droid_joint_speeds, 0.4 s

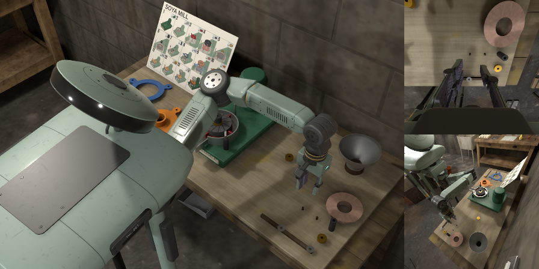R joints -8 110 79 104 68 95 88, 538 -345 154, 0 0 -100, -12 -99 0, 36. Torso joints 589. Base. Camera -303 -647 1285, 53 45 -72, 61 -79 -5

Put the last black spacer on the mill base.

[0.60, -0.04, 0.25, -0.51, 0.13, -0.03, -0.03, 0.70, 0.000, 0.000, 0.000, 0.000]
